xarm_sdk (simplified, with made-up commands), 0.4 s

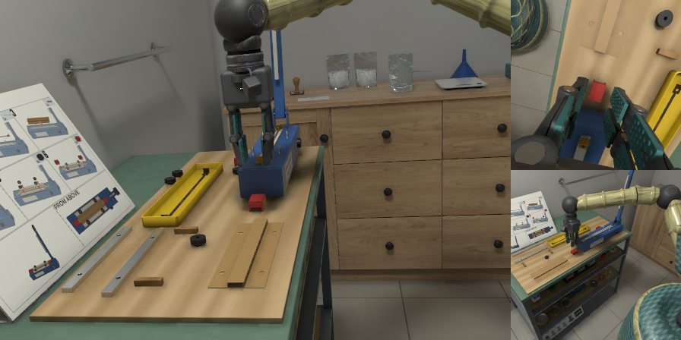R 729 59 121, 0 0 -100, 97 26 0, 32. Base. Camera 331 887 353, 42 -87 -28, -91 -41 -10
arm.set_servo_cartesian([729.4, 58.8, 120.8, -179.8, 0.2, 104.8])
arm.set_gripper_position(245)
base.move(0.0, 0.0, 0.0)

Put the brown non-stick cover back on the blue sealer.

arm.set_servo_cartesian([696.0, 158.9, 112.6, -179.8, -0.1, 104.8])
base.move(0.0, 0.1, 0.0)
